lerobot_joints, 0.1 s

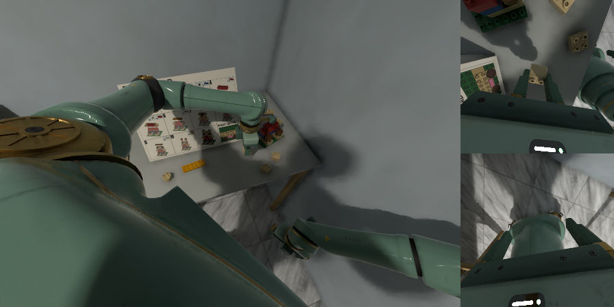R joints 80 10 -135 97 -138 57 -87, 322 -70 635, 0 0 -100, 0 -100 0, 110. L joints 72 49 -79 104 102 -102 42, 470 239 821, -1 0 -100, -70 -71 1, 30. Torso joints 290. Base. Head 40 54. Camera 141 47 1315, 44 37 -81, 64 -77 0
{"right_j1.pos": 79.8, "right_j2.pos": 9.6, "right_j3.pos": -134.9, "right_j4.pos": 97.1, "right_j5.pos": -138.3, "right_j6.pos": 56.8, "right_j7.pos": -86.7, "right_grip.pos": 100, "left_j1.pos": 71.9, "left_j2.pos": 48.5, "left_j3.pos": -79.5, "left_j4.pos": 103.9, "left_j5.pos": 102.0, "left_j6.pos": -101.7, "left_j7.pos": 41.6, "left_grip.pos": 28, "t1.pos": 289.6, "forward.pos": 0.0, "left.pos": 0.0, "turn_left.pos": 0.0, "pan.pos": 40.1, "tilt.pos": 54.5}

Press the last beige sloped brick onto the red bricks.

{"right_j1.pos": 79.8, "right_j2.pos": 9.6, "right_j3.pos": -134.9, "right_j4.pos": 97.1, "right_j5.pos": -138.3, "right_j6.pos": 56.8, "right_j7.pos": -86.7, "right_grip.pos": 100, "left_j1.pos": 72.0, "left_j2.pos": 48.0, "left_j3.pos": -78.6, "left_j4.pos": 102.9, "left_j5.pos": 102.4, "left_j6.pos": -102.4, "left_j7.pos": 31.6, "left_grip.pos": 19, "t1.pos": 289.6, "forward.pos": 0.1, "left.pos": 0.0, "turn_left.pos": 0.0, "pan.pos": 40.0, "tilt.pos": 54.5}
